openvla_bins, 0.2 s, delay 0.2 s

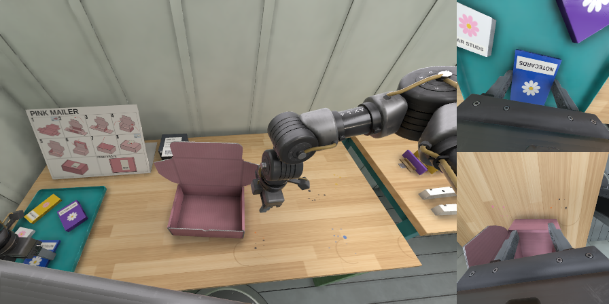R 102 148 599, -9 58 81, 13 82 -56, 60. L -626 341 624, 0 66 75, 100 2 -1, 78. Base. Head 8 49. Camera 714, 0 -65 -76

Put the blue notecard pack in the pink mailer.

128 128 128 128 128 128 140 130 110 108 128 128 128 154 128 128 128 128 128
